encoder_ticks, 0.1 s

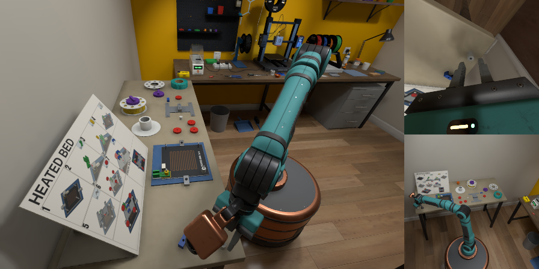R joints -66 8 99 -3 54 10, 366 672 43, 18 28 -94, -84 53 0, 30. Camera 424 906 563, 8 -79 -61, -99 -14 6
1292,2134,3178,2008,2658,2166,30

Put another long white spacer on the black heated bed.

1291,2139,3200,2007,2632,2169,30
